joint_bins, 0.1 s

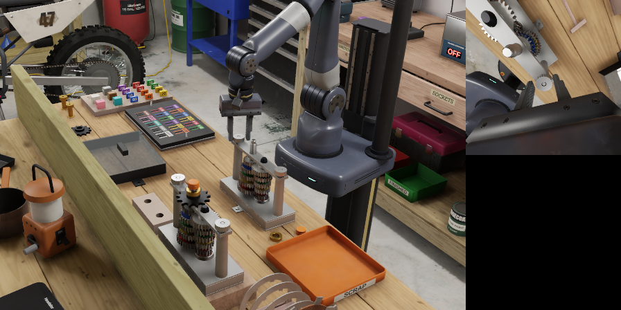R joints 4 11 105 0 64 -62, 387 -22 172, 0 0 -100, 85 -52 0, 39. Torso joints 514. Base. Camera 1420 1095 959, -59 -65 -49, -75 66 3

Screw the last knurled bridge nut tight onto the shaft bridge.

128 128 128 128 128 128 91 128 128 128 128
